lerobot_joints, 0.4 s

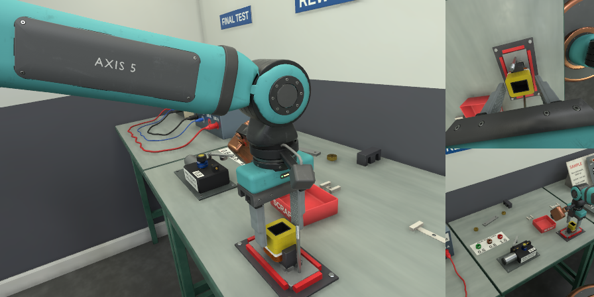R joints 22 -18 126 0 71 -98, 427 -150 65, 0 0 -100, -97 25 0, 62. Camera 129 -408 357, 58 74 -34, 75 -65 -12
{"j1.pos": 22.3, "j2.pos": -18.0, "j3.pos": 126.4, "j4.pos": 0.0, "j5.pos": 71.3, "j6.pos": -97.9, "grip.pos": 56}

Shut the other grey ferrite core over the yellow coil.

{"j1.pos": 19.8, "j2.pos": -15.8, "j3.pos": 119.0, "j4.pos": -0.3, "j5.pos": 76.5, "j6.pos": -98.4, "grip.pos": 48}
